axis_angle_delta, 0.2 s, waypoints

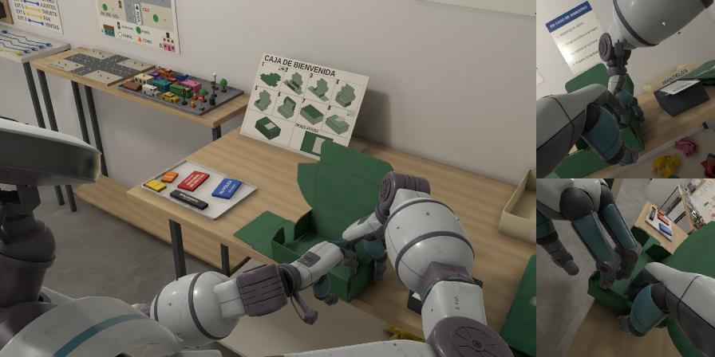R 829 -173 31, 4 -24 -97, 9 97 -24, 29, tips 21 33 153, 30 81 154, 6 83 154. L 726 -157 72, 58 -13 -81, -81 3 -59, 61, tips 21 -14 153, 29 -89 153, 6 -102 154. Base. Camera -97 -578 898, 68 51 -52, 60 -80 -1

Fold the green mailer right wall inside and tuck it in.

right position: -0.1 0.0 -0.5; rotation: 0.99 -0.10 0.05 8.2; gripper: 3.0; thumb: 0.0 0.0 -0.1; index: 0.0 0.3 0.1; middle: 0.0 0.0 0.0
left position: -0.2 -0.5 -0.9; rotation: 0.33 0.94 -0.10 1.7; gripper: 4.5; thumb: 0.0 0.0 0.0; index: 0.0 1.2 -0.2; middle: 0.0 0.0 0.0
base: 0.0 0.0 0.0
